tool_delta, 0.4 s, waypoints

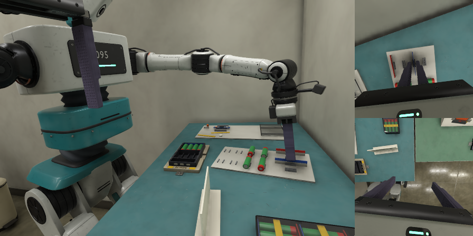R -166 31 247, 0 100 0, -46 0 -89, 128. L 324 287 573, 9 99 -5, -47 0 -88, 16. Base. Camera 329, -2 23 97, 99 10 0

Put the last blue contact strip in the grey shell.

R500500500 L499500508500500501484 B500500500
